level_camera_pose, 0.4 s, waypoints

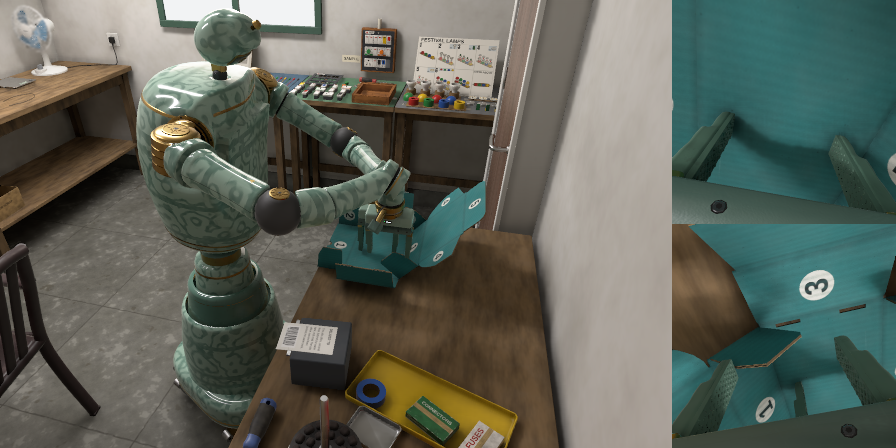R 130 702 992, 4 99 9, -96 1 26, 85. L 113 778 1108, -3 99 -14, 97 0 -26, 83. Base. Camera 794, 0 53 85, 100 0 0
R532676498504599509404501526085 L528695527497599486597500474083 B500500500

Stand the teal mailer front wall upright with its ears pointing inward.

R521679501501600509404499526084 L528698527496599487597500475083
